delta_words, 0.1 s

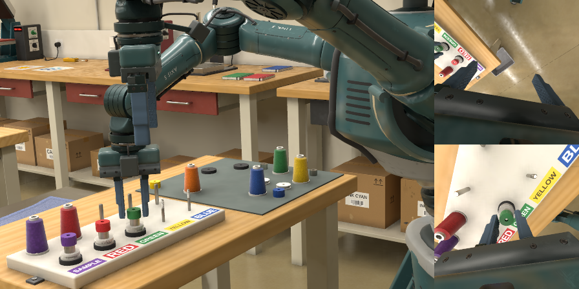R -177 412 1294, 0 100 0, 100 0 9, 32. L -111 199 1013, 0 100 0, 0 0 -100, 110. Base. Camera 479, -1 22 98, 100 5 0

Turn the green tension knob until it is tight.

R right 1 ccw 30 L right 0 B500500500
